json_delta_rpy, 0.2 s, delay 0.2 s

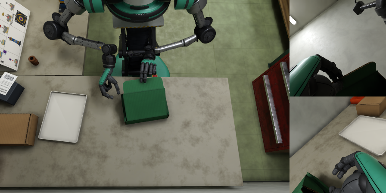R 455 -148 109, 67 48 -56, 44 -87 -23, 24, tips 15 27 124, 24 66 125, 6 66 125, -10 40 66, -21 39 60. L 415 0 164, 98 -17 -14, -14 2 -99, 0, tips 16 -47 122, 24 -59 125, 7 -58 124, -10 -41 58, -21 -39 53. Base. Camera 831 -54 1111, -33 5 -94, 8 100 3

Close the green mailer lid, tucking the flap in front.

{"right": {"position": {"x": 17.9, "y": -0.2, "z": 2.6}, "rotation": {"roll": -2.5, "pitch": 1.8, "yaw": 6.5}}, "left": {"ring": {"ring_x": -0.5, "ring_y": -1.3, "ring_z": -1.1}}}
